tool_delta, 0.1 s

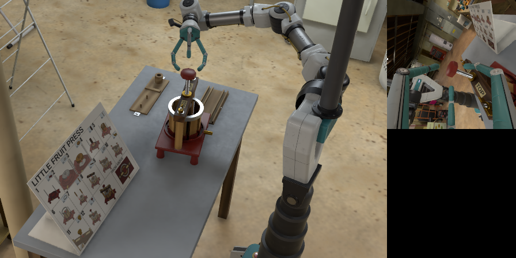R 56 1044 1547, -1 24 -97, 6 97 24, 73, tips 0 -43 199, 37 21 200, -37 21 200. Base. Camera 1378, 5 66 75, 100 -7 0

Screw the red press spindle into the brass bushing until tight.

R499481509446507515499t500500500i500500500m500500500 B500500500
